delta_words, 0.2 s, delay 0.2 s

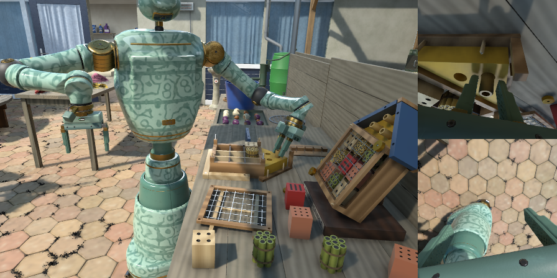R -401 350 867, -1 100 0, -98 0 -19, 110. L 294 442 1070, -40 90 -19, 42 0 -91, 29. Base. Camera 514, 0 34 94, 100 -1 0

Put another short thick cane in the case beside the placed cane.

R right 0 L up 31 away 2 tipaway 0 B500500500
